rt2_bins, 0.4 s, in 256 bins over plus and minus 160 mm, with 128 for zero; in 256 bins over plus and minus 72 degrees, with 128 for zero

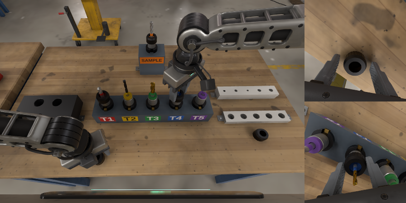R 392 -85 127, 0 0 -100, -66 75 0, 41. L 218 177 20, 0 0 -100, 49 -87 0, 59. Base. Head 0 57. Camera 109 0 518, 54 0 -84, 0 -100 0

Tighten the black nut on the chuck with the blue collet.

0 128 128 128 128 128 43 183 128 128 128 128 128 128 118 128 128 128 128 128
